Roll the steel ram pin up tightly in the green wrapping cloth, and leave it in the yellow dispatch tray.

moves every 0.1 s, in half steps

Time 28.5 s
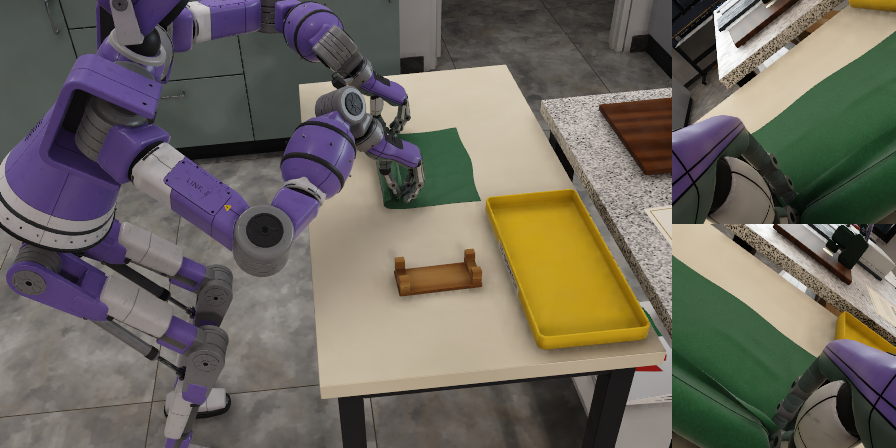C539 R517713542500600500600500503000t514540624i520554626m504554625r487555622e457688478 L515713595500600500400500498000t515460624i521446626m504445624r487444622e454667661

R506498501i501512499m500510500r500508499 L506500499i500488499r501492500
R506496501i500505499r500505500 L506496499t500505500i500495499
R510478498t500499500i500501500 L509478503t500501500i500499500
R513458496 L513462508r500499500
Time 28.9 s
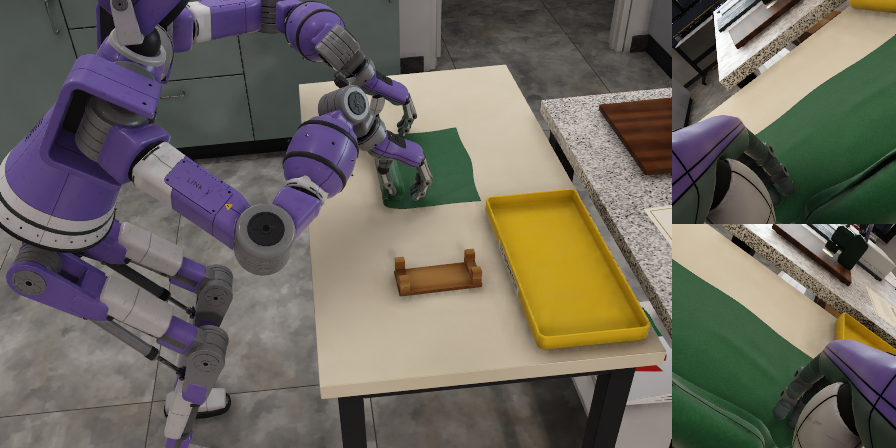C539 R518712542500600500600500503026t515526625i521567625m504567625r488567622e458687479 L517712595500600500400500498026t515473624i521433625m504433625r488433622e454666661

R510448500501500496500 L516450513i500501500
R499456508500500490500 L515454520
R482472525501500480500 L517460542
R466492540501498469500 L519468564e475480531
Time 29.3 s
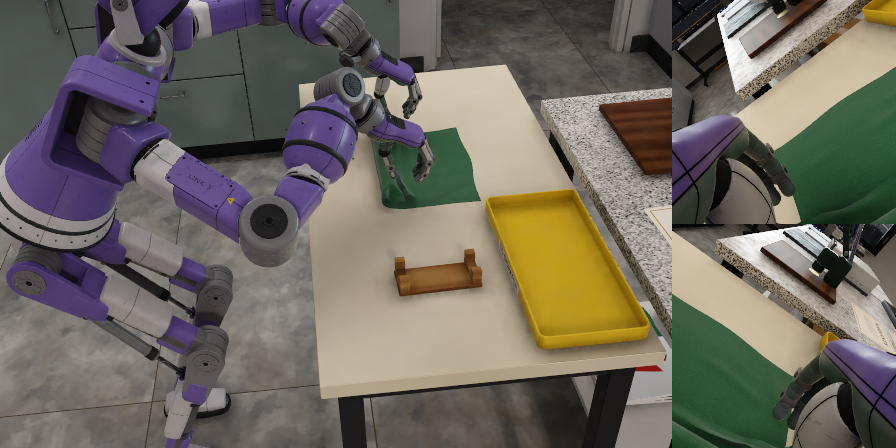C539 R519703544508600500600492503025t515527624i521567625m504567625r488567622e460685480 L521702600500600500400500498025t515473624i521434625m504433625r488433622e454662663

R455504548500496465500 L522472582e469478536
R454504550502496463500e491526508 L523472591e464482538
R452506553502498463500e492530515 L524474597e464486537
R456506550502498463500e491530522 L524474593
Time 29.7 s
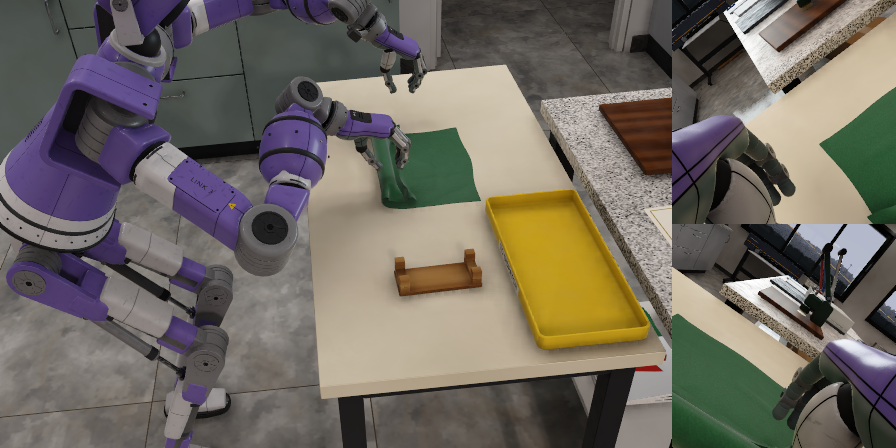C539 R510703554533594502594467504025t515527624i521567625m504567625r488567622e458691481 L525697618500600500400500498025t515473624i521434625m504433625r488433622e447659670

R461506543501498469500e494528523 L519478580
R467504534502498475500 L515484564
R483502519502498486500 L508492535
R493502507 L504496513
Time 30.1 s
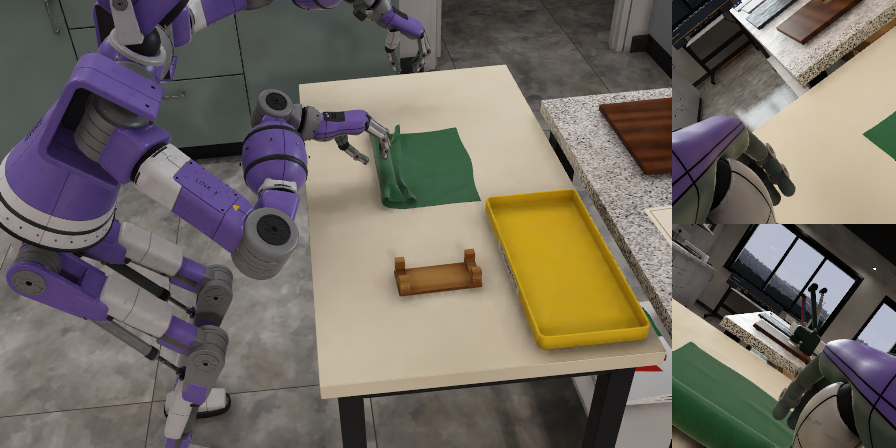C539 R504704561550587503587450505025t515527624i521567625m504567625r488567622e456695485 L528693632500600500400500498025t515473624i521434625m504433625r488433622e442657674

hold
R500500500
Ri500501500 L500500500
Rt515506500i500510501m500505502r500501500
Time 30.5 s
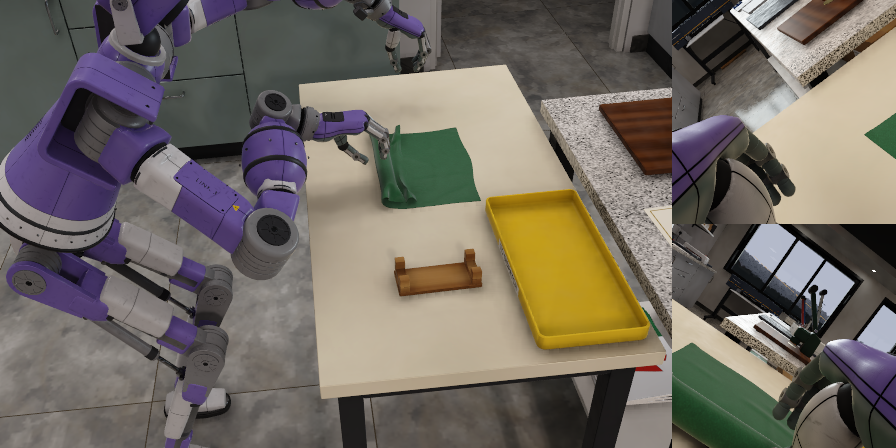C539 R504704562550587503587450505026t515527625i521568626m504567625r488568622e456695485 L528693632500600500400500498025t515473624i521434625m504433625r488433622e443657673

Rt539523492i502533499m500524505r499512502
Rt549542477i504557486m500556498r497541499
Rt535555462i505558475m500567484r496557490
Rt503557456i503537479m501556474r496561474
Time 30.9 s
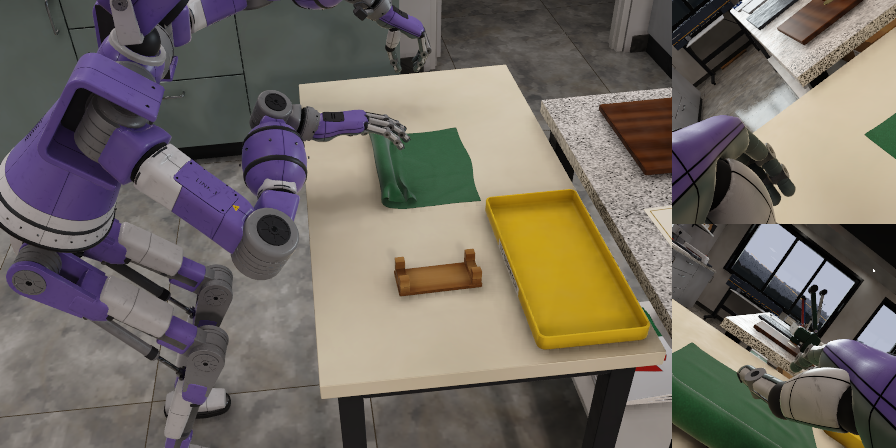C539 R504704561550587503587450505041t567566604i525622615m504621625r485606622e456695485 L528693632500600500400500498025t515473624i521434625m504433625r488433622e443657673

Rt487539470i501516488
Rt488518486i501509492r499516486
Rt493505497i501506493m500505495r500504495
R500504500t498501500
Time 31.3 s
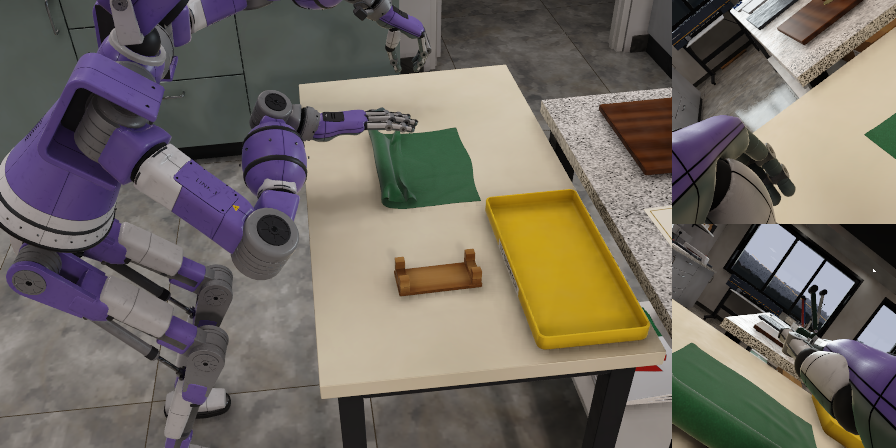C539 R504704562550587503587450505028t556604574i527642598m505651604r482644598e456695485 L528693632500600500400500498025t515473624i521434625m504433625r488433622e443657673

R500526500m500503498
R502554500500502500500
R502576500t501500500e477526494
R500582502m500500499e477526494
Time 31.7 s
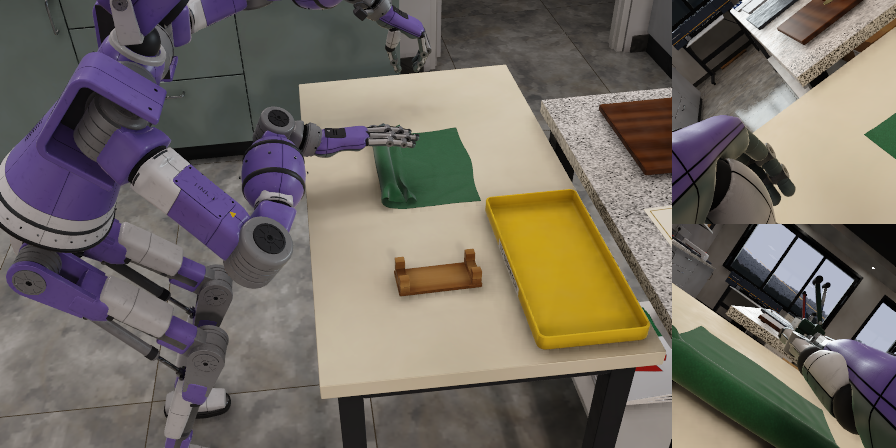C539 R505715562550587503587450505030t557604574i527643597m505654602r482644598e453699485 L528693632500600500400500498025t515473624i521434625m504433625r488433622e443657673

R500572500500502500500m500499500e479522495
R500554500m500500499
R500538500t499500500
R504530501
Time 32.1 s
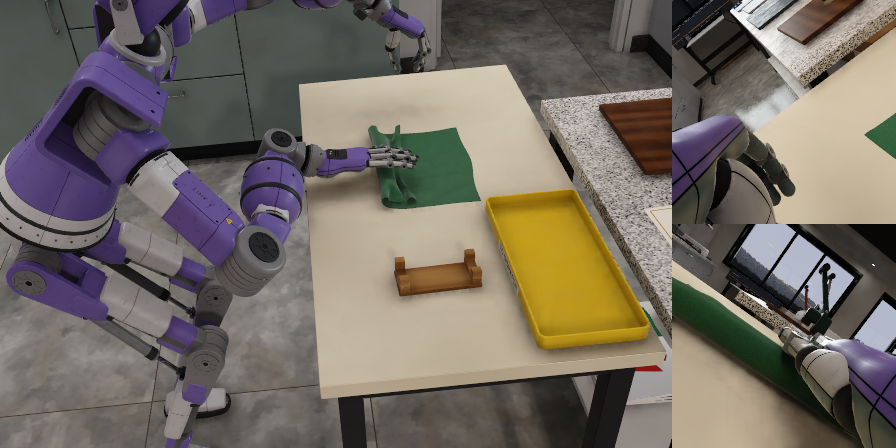C539 R505725562550587503587450504030t556604574i527643597m505653602r482645598e450703484 L528693632500600500400500498025t515473624i521434625m504433625r488433622e443657673

R533516501
R563504502e517484507
R588502504e529476513
R598502504t499499502e532476521
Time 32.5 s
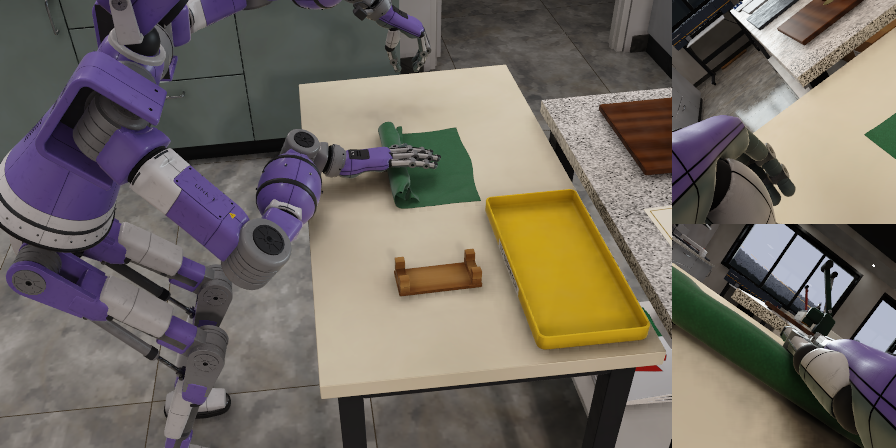C539 R516726562550586503586450504029t556605573i527643597m505653601r482645598e452701486 L528693632500600500400500498025t515473624i521434625m504433625r488433622e442657673

R600502504t499499503e531480525
R602504503t499499503e529480530
R604506505t499500502e530478536
R604508503t500500501e529478540
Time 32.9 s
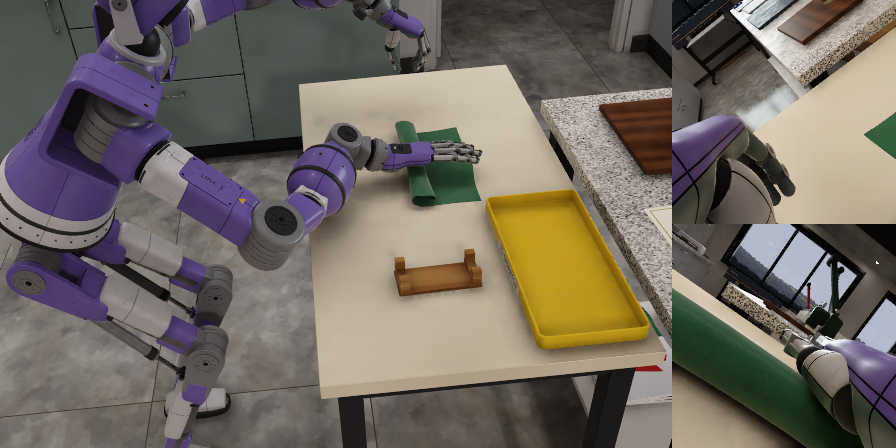C539 R536725563549587503587450504030t554604575i527643597m505653601r482645598e459696492 L528693632500600500400500498025t515473624i521434625m504433625r488433622e443657673

R592508503t501500500e525482538
R573506502t502499500e518486536
R543496501e511488518
R514480500t501500499
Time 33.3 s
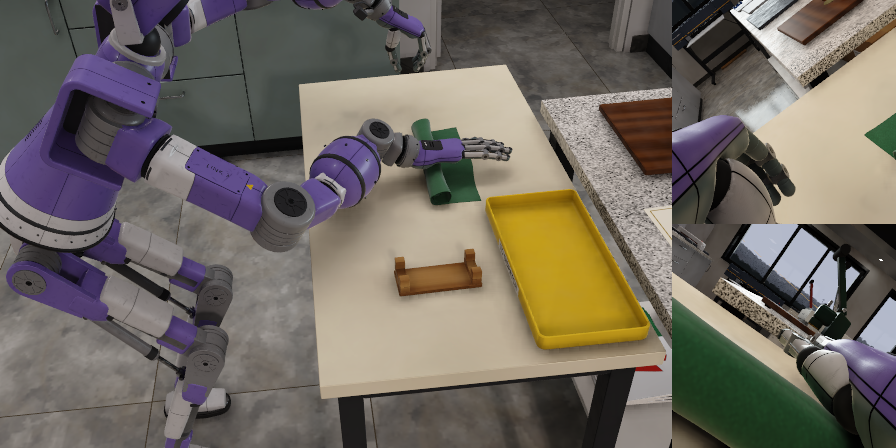C539 R551725564549587502587451504030t556603576i527643597m505653601r482645598e463692499 L529693632500600500400500498025t515473624i521434625m504433625r488433622e443657673

R479476497t500501499
R455482497
R428496496
R414500496e476518464
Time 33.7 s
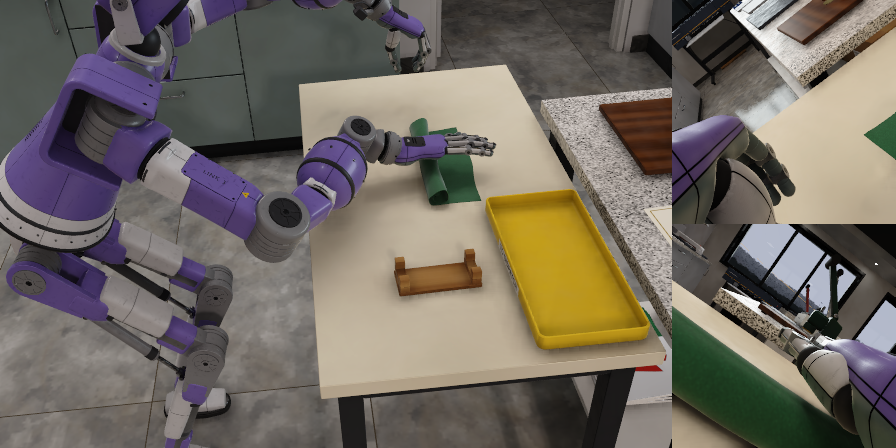C539 R541722563550587503587450504030t556604574i527643597m505653601r482645598e461694494 L528693632500600500400500498025t515473624i521434625m504433625r488433622e443657673

R414504496e478516467
R431502497e482512475
R461504498
hold
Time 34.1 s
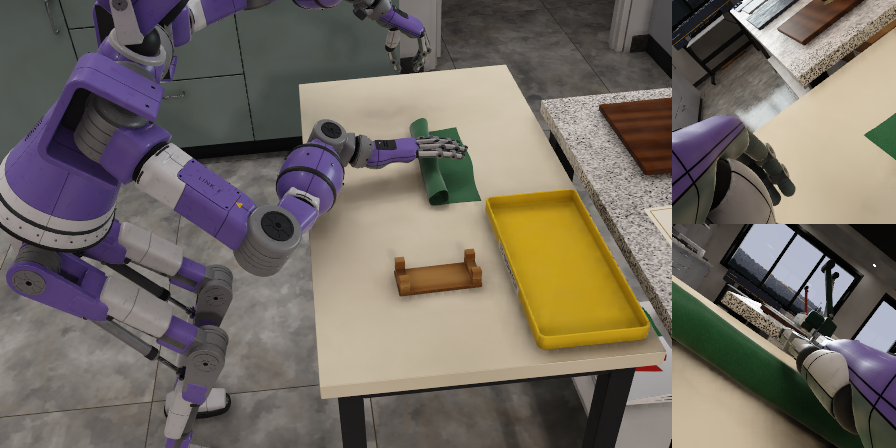C539 R529722563550586503586450504030t556604574i527643597m505653601r482645598e457696489 L528693632500600500400500498025t515473624i521434625m504433625r488433622e442657673

R498502500
hold
R498502500 Lt500503500i500496500m500497500r500496500
R494508499 Lt500509500i500491500m500491500r500491500
R488516500 Lt500514500i500486500m500486500r500486500
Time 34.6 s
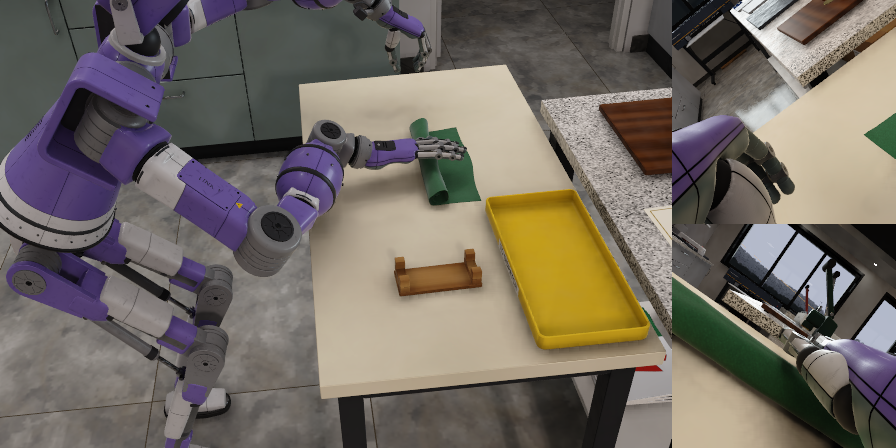C539 R528723563550587503587450504030t556604574i527643597m505653601r482645598e457697489 L528693632500600500400500498032t515477624i521430625m504429625r488429622e443657673

R490522500 Lt500513500i500487500m500487500r500488500
R500522500 Lr500492500
R527514502
R553506503e517488517
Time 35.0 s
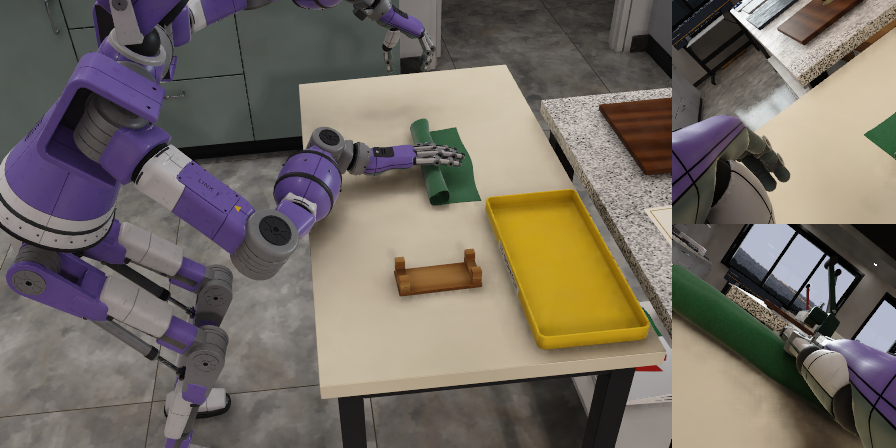C539 R528726563550586503586450504029t556605573i527643597m505653601r482645598e456698489 L528693631500600500400500498057t515489624i521417625m504417625r488417622e443657673

R576502504e525480526
R586502504t500499502e528478534
R592502503e527478540
R594502503e528478546
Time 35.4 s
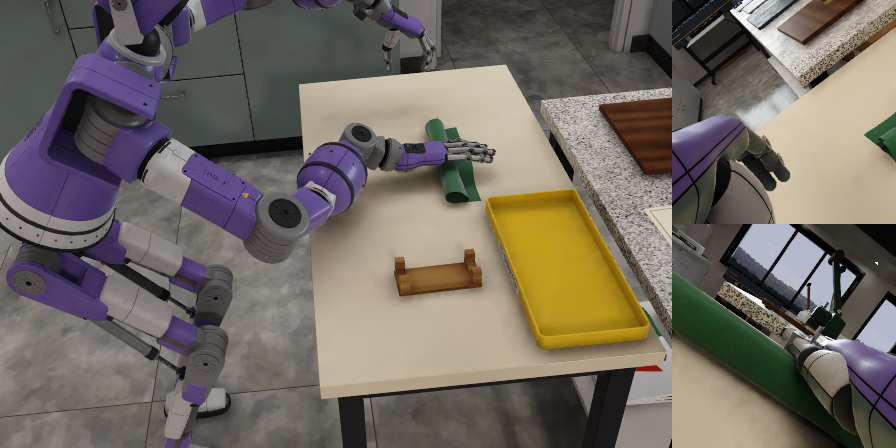C539 R543726564550587503586450504029t556605573i527643597m505653601r482645598e461694496 L528693632500600500400500498058t515490624i521417625m504416625r488416622e443657673

R592502503t501498502e527476550
R592506503e526474559
R592510505t501499501e524474569
R590510505e522472582
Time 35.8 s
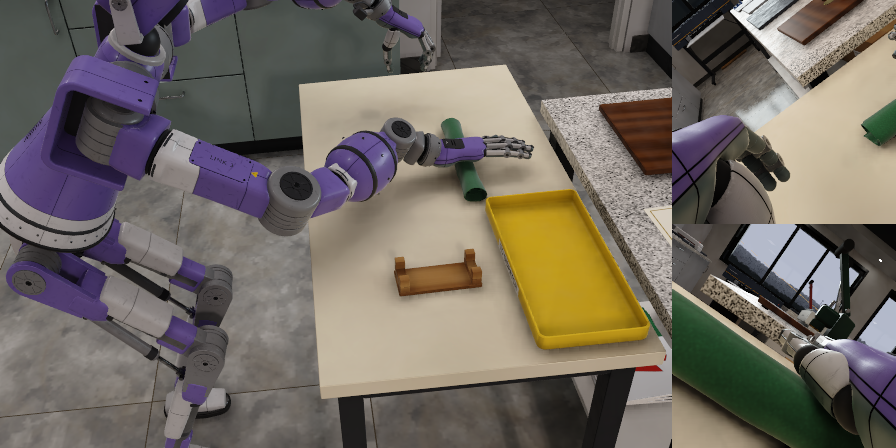C539 R564725564549587503587451504030t556603575i527643597m505653601r482645598e467688507 L528693631500600500400500498058t515490624i521417625m504416625r488416622e443657673

R580512505e516470586
R563506504t499501499 L505502503498500500500
R537482502 L518510511493500497500
R512454502 L534518519485498494500
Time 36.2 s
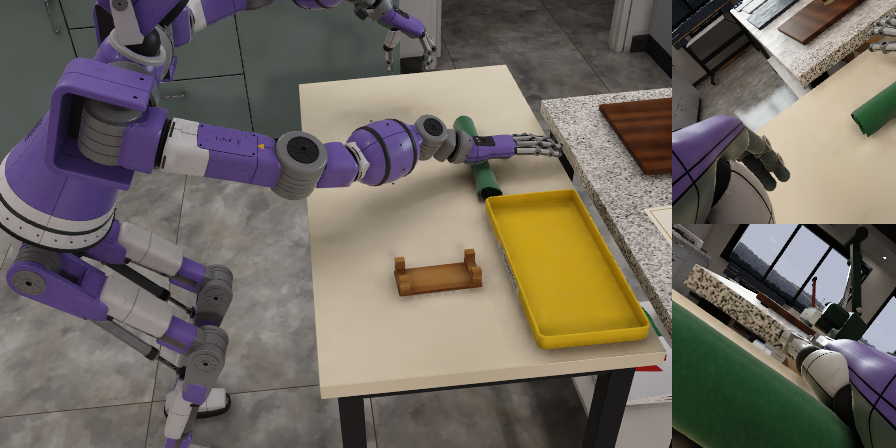C539 R577725565548588503587452504030t556604575i527643597m505653601r482645598e470682522 L530694632501600498400501498058t515490624i521417625m504416625r488416622e442658673

R494434511502500500500 L545524525481498493500
R482434525503498506500 L549524528478498491500
R466446550504498513500 L545524529480498491500
R451458569508498521500m500500501 L539520526483498493500
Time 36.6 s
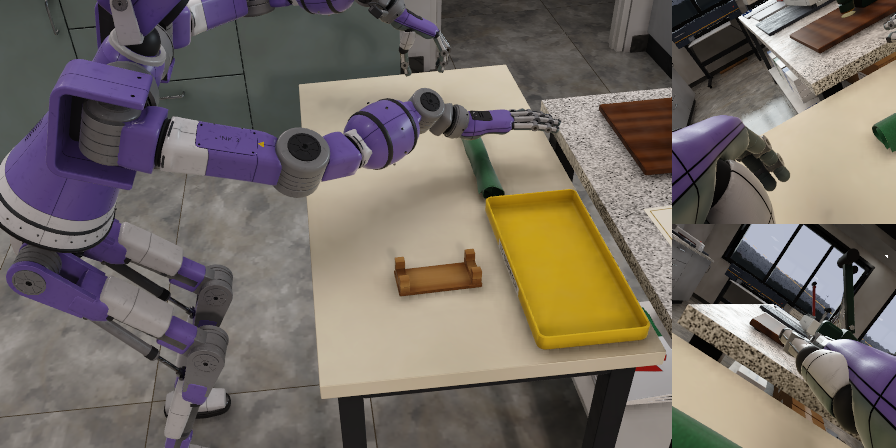C539 R573712570545589505589455504030t555604575i527643597m505653601r482645598e472678518 L540699637506599484400505496058t515490624i521417625m504416625r488416622e443662672

R441468581510496525500e508476523 L523512514
R439472583510496525500 L507504505497500496500
R437472586509496527500
R436474590511496527500e503464544
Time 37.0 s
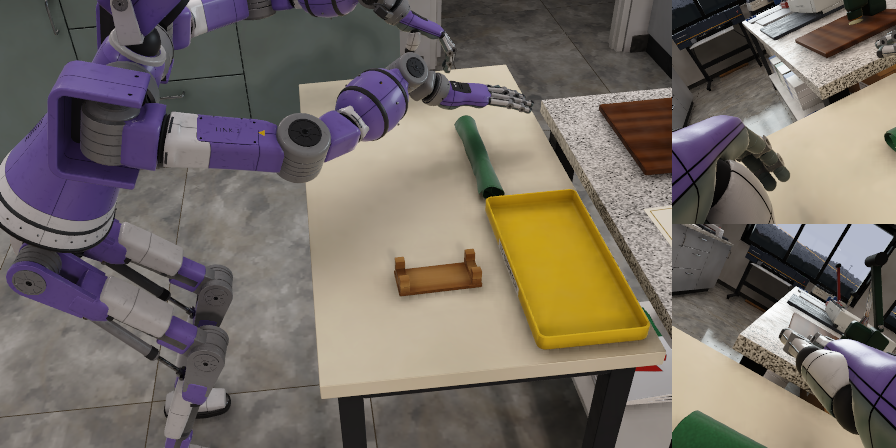C539 R562707585531594511595468503030t555604575i527643597m505654602r482645598e472674524 L542700639508598480400507495058t515490624i521417625m504416625r488416622e444663672

R436474590511496527500m500500499e505446544
R439474583511496527500e503440542
R445476572508496525500m500500499e501444544
R457482558507498519500e498456537
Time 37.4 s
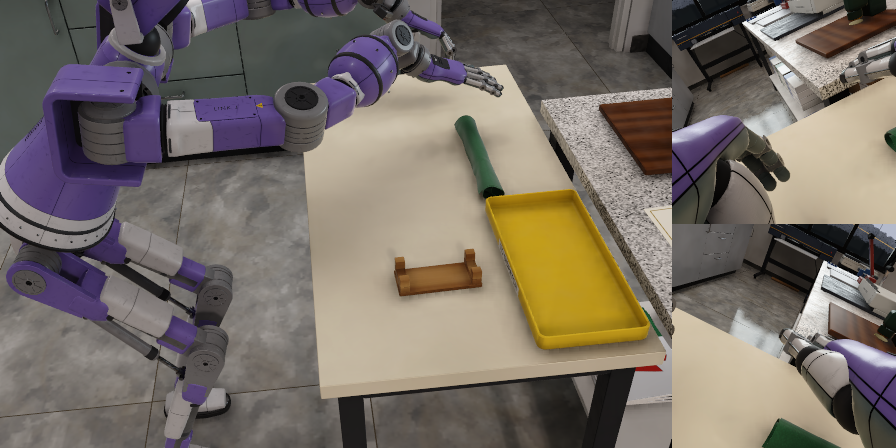C539 R547701605511598519599488504030t555604575i527643597m505653602r482645598e473663533 L542700639508598480400507495058t515490624i521417625m504416625r488416622e443663672

R475490535e498474523
hold
R500498500500500502500
hold
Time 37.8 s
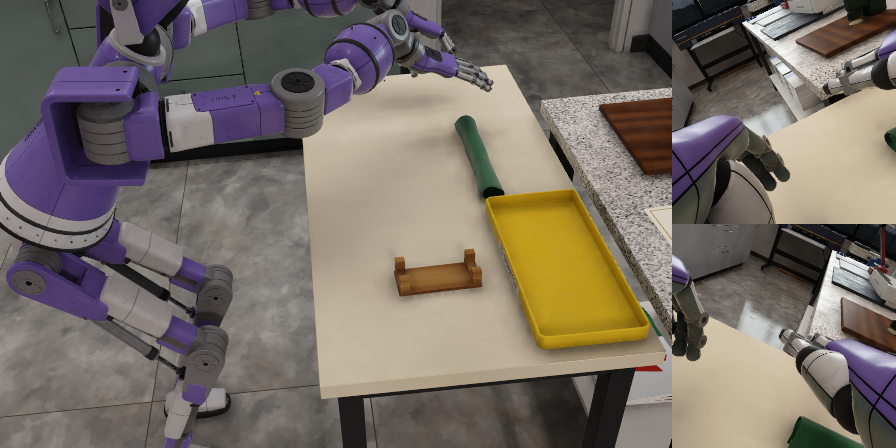C539 R544700609506598521600493504030t555604575i527643597m505653602r482645598e472659536 L542700639508598480400507495058t515490624i521417625m504416625r488416622e443663672

R500500500
Ri500500501
Rt511492504i499496506m500498503
Rt523467520i497484516m500487512r501495506
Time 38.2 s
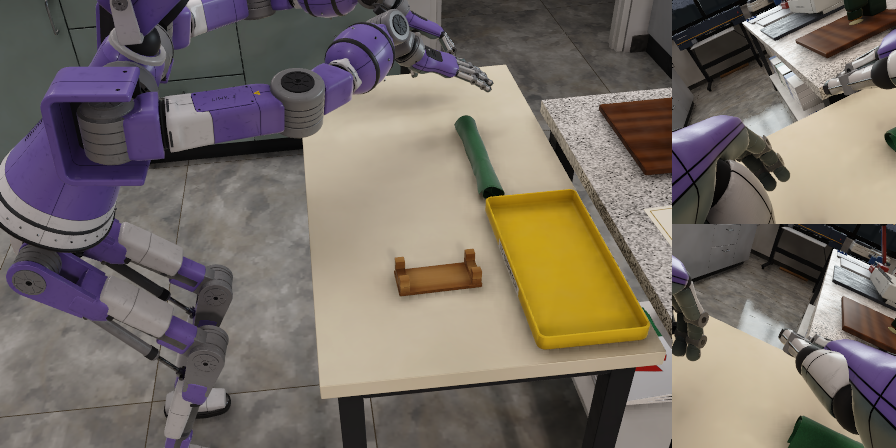C539 R544700609506598521600493504030t556604575i527643597m505653602r482645598e472659536 L542700639508598480400507495058t515490624i521417625m504416625r488416622e443663672

Rt514438538i495474521m499477518r502486512
Rt480415544i495468520m499464518r504473519
Rt441414530i497478512m500467512r504471517
Rt450445513i499488506m500478506r503479510
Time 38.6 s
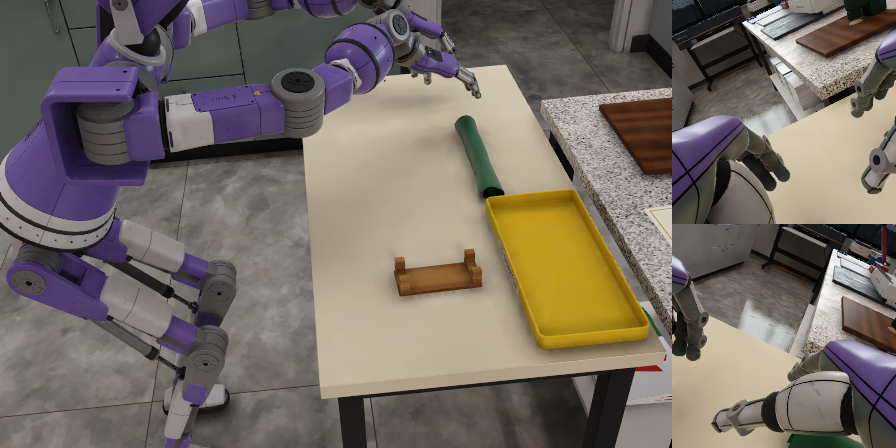C539 R544700609506598521600493504081t550517624i521610622m504616624r486619617e472659536 L542700639508598480400507495058t515490624i521417625m504416625r488416622e443663672

Rt467472499m500490502r501488505
Rt487490497m500497500
hold
B500498500
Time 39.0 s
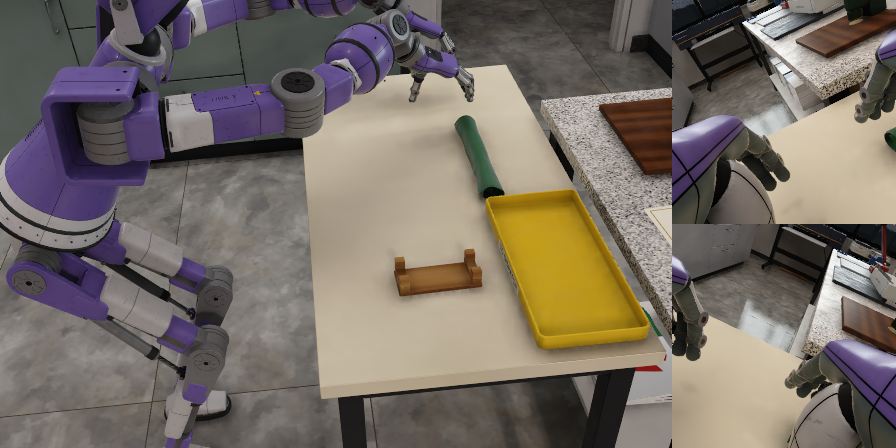C539 R544700609506598521600493504096t516489623i521606624m504606625r487607622e472659536 L542700639508598480400507495058t515490624i521417625m504416625r488416622e443663672

B501495500
B503489500
L502500498 B505484500
B506478500
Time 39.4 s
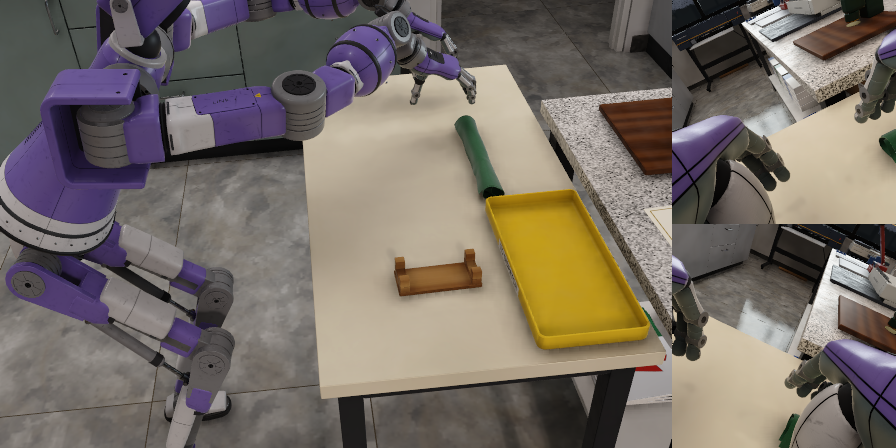C539 R545700606506598521600493504096t515488623i521606624m504607625r487607622e474659532 L543700635508598480400507495058t515490624i521417625m504416625r488416622e445663668

B507473500
B508469500
B509467500
B510465500
